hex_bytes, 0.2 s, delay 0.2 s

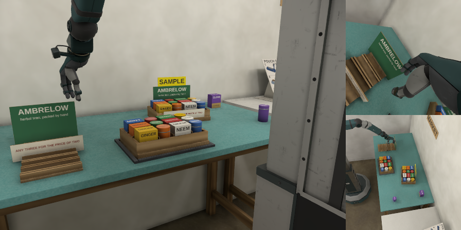R -329 143 820, 6 100 5, -70 1 71, 51, tips 15 14 124, 21 80 125, 4 80 125. Base. Camera 322, 0 25 97, 100 0 0

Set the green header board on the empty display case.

80780080780D8037F577F800800800800800800800800800800800800
